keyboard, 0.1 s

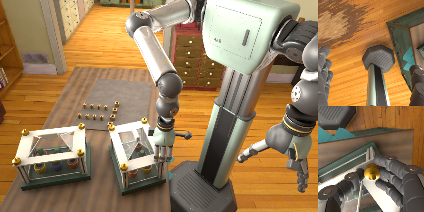R 56 680 571, 0 100 -2, -4 -2 -100, 20, tips 0 -18 145, 23 13 146, 0 20 148, -23 14 146. L 322 470 364, 1 100 0, -91 0 41, 126, tips 0 76 145, 23 -74 147, 0 -74 147, -23 -74 147. Base. Camera 847, 4 61 79, 100 -6 0

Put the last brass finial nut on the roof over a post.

R> e9 thumb 0 -2 1 index 0 1 0 middle 0 2 1
